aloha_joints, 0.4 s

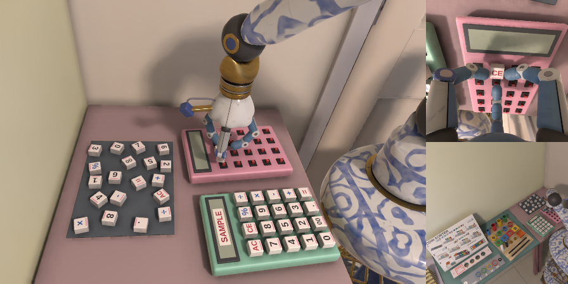R joints -31 32 -56 121 36 47 64, 428 -99 40, -1 0 -100, -37 -93 0, 27, tips 0 -22 133, 19 11 133, -17 10 132. Torso joints 517. Base. Camera 561 385 505, -16 -73 -67, -99 11 11
[-0.543, 0.552, -0.978, 2.103, 0.635, 0.826, 1.121, 0.19, 0.000, -0.022, 0.133, 0.019, 0.011, 0.133, -0.017, 0.010, 0.132, 0.517, 0.000, 0.000, 0.000]

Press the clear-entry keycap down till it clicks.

[-0.550, 0.556, -0.983, 2.074, 0.624, 0.851, 1.143, 0.12, 0.000, -0.016, 0.133, 0.014, 0.008, 0.133, -0.015, 0.008, 0.133, 0.517, 0.000, 0.000, 0.000]
